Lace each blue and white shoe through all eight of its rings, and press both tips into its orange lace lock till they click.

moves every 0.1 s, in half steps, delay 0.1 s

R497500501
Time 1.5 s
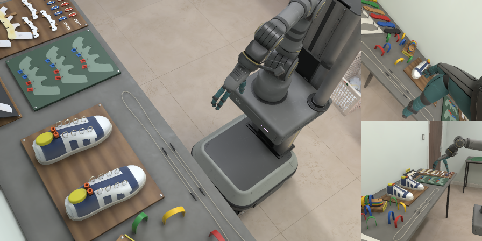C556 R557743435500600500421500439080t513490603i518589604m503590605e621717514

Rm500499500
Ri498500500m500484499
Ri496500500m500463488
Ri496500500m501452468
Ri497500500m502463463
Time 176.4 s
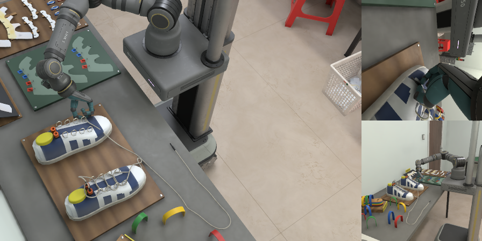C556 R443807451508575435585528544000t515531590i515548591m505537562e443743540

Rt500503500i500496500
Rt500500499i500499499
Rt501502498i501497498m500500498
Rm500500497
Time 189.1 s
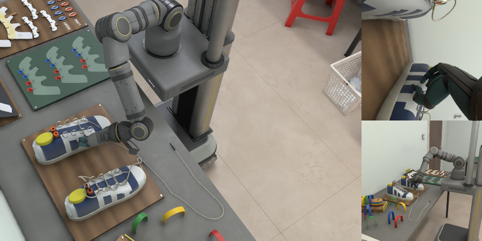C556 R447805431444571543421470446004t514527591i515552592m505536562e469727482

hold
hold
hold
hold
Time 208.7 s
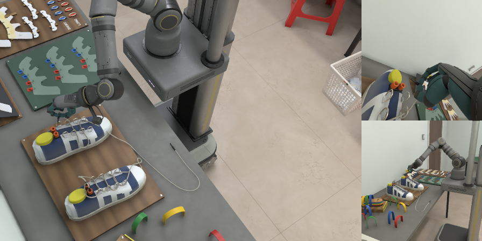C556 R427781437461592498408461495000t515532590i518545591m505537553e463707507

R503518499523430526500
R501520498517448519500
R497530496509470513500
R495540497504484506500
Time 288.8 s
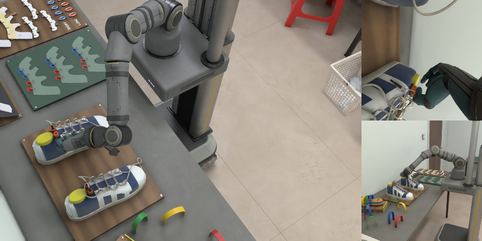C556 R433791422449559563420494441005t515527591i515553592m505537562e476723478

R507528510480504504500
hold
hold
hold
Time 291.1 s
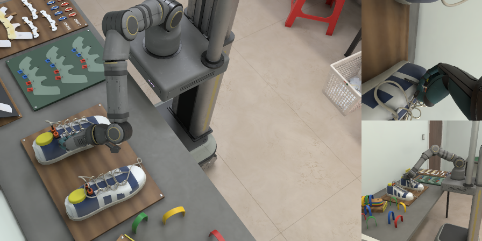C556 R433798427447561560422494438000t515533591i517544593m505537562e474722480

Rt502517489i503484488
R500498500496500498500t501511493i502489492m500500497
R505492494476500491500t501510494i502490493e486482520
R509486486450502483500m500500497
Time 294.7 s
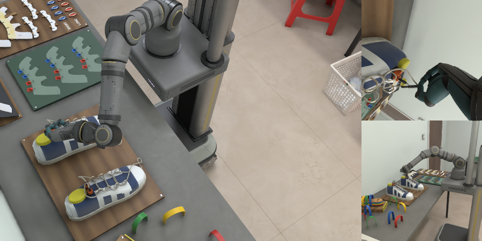C556 R424778428448536577417500444000t514534591i516541591m505538552e476724478

R497500501496500503500t503516490i503486489
R496502500483508517500
R492506498469518534500t504516489i504485488
R490508498459526545500t504517489
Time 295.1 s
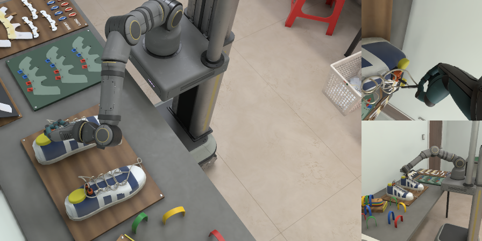C556 R424779428448537577417497445000t513534591i516541591m505538552e476725478

R491508496459526545500t504517488
R494504499472518531500i504484487
R497502501486508516500t504518488
Rt504518487i504484486
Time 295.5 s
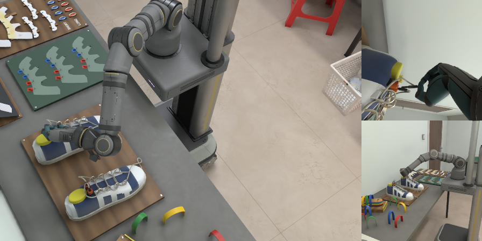C556 R423780427449542576414468460000t513534591i516541591m505538552e478732473

Ri504483486
Rt504519486i504483485
hold
Rt505520485
Ri505482484
hold
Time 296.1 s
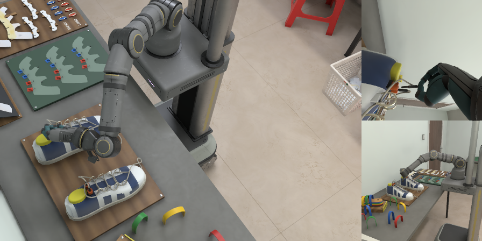C556 R423780427449542575415463463000t513535591i516541591m505538552e479733473

hold
R500504500t505521484i505481483
R500510500
R500512500
R501510503504498497500t505522483i505481482
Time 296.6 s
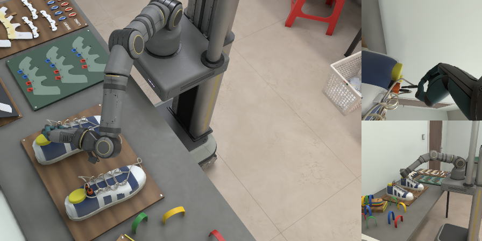C556 R423781427449542575415463463000t513535591i516541591m505538552e479733473

R503508504519492489500i505480482
R505508504534486479500i505480481
R503508504552480469500
R502508501559478464500t505521484i505481483
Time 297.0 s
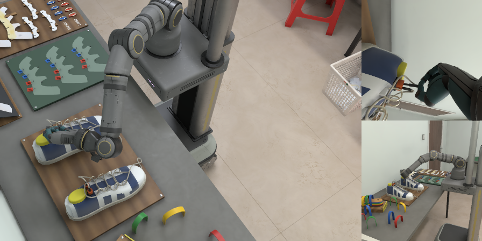C556 R424783427448538577415471457000t513535591i516541591m505538552e479733473

R499506502547484471500t504519486i504483485
Ri505482484
Rt505521483i505481482
Rt505522482i505480481
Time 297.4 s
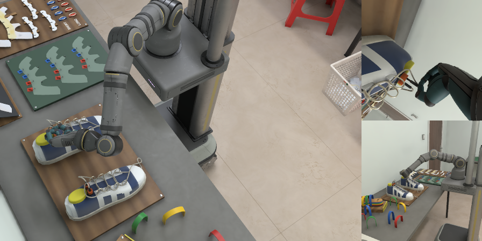C556 R424783427446524580417500444000t513535591i516541591m505538552e478731474

R497502501500500500500
hold
hold
hold
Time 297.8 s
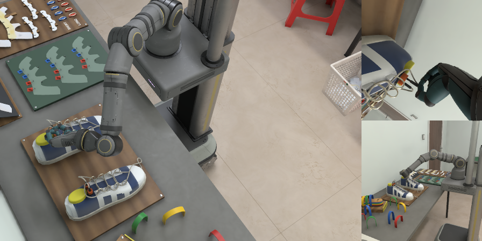C556 R424783427445524580417500444000t513535590i516541591m505538552e478731474

R496502503515492474500
R496506503528486449500
R495508502529484447500
R496512503519490465500
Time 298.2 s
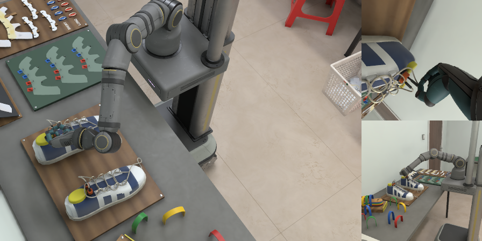C556 R424783427446525580422520441000t513535591i516541591m505538552e477729475

R497510501509496485500
hold
R499506502501500498500
hold
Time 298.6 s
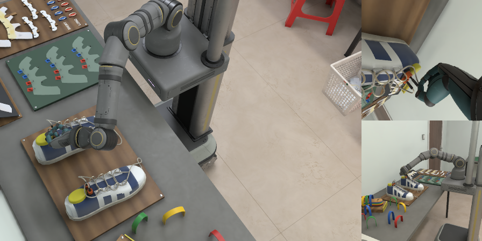C556 R423784427446525580426532440000t513535590i516541591m505538552e475729476

hold
hold
hold
hold
hold
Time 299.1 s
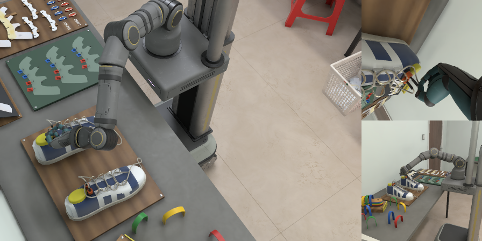C556 R423784427446526580427532440000t514535590i516541591m505538552e475729476

hold
hold
hold
hold
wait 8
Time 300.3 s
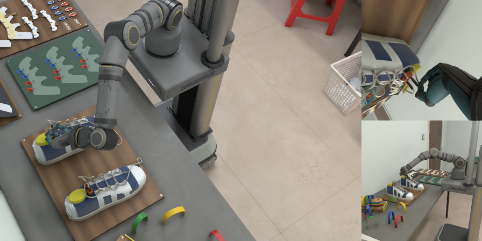C556 R423784427446526580427532440000t514535590i516541591m505538552e475729476

hold
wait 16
R499510502
R499516502499500502500
R499522502
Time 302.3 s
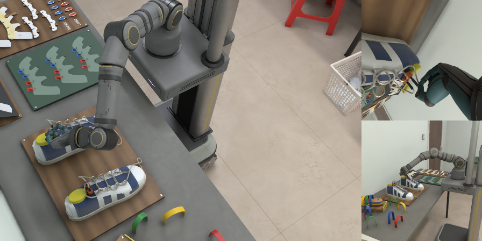C556 R423784427446526580427532440000t514535590i516541591m505538552e475729476

R499526502497502501500
R499520502497502501500
hold
R500518500500500500500
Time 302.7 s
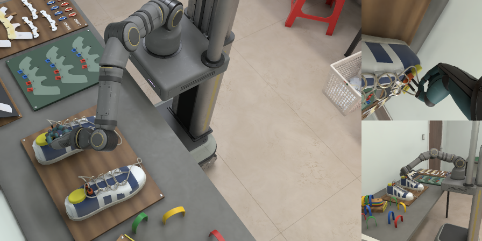C556 R423786427446526580426530440000t513535590i516541591m505538552e475730476

hold
hold
hold
hold
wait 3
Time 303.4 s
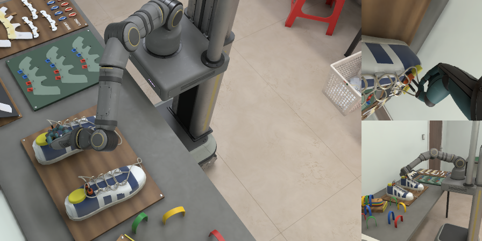C556 R423786427446526580426530440000t513535590i516541591m505538552e475730476

hold
R499506502
R499498502t506522483
Rt504516488i503486488m500500502
R499498502t502503496i500500496m500499506
Rt502493500i499510500m500499508
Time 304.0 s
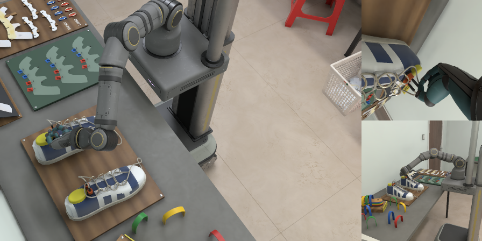C556 R423786427446526580426530440000t513535590i516541591m505537553e475729476

Rt501491501i498512501
Rt502490501i498511502m500500504
Rt502493501i499505501
Rt501498500i500501500m500500502
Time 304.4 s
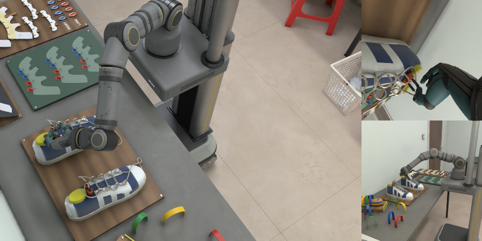C556 R423786427446526580426530440006t514526590i515553592m505536561e475729476

R500498500t500501500i500499500
R507496490
R516492476497500501500
R530486465489504499500
